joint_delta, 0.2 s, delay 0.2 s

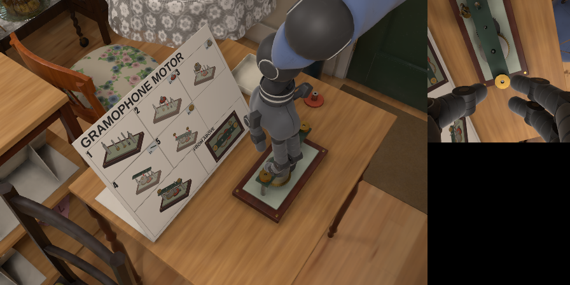R joints 130 19 -109 114 -69 32 20, 627 26 178, 0 1 -100, -97 26 0, 27, tips 0 -26 176, 15 24 178, -15 24 178. Torso joints 485. Base. Camera 361 431 882, 42 -40 -81, -73 -69 -4

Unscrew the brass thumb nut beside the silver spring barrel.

R482496494501501483516504t500498501i500502501m500502501 B500500500
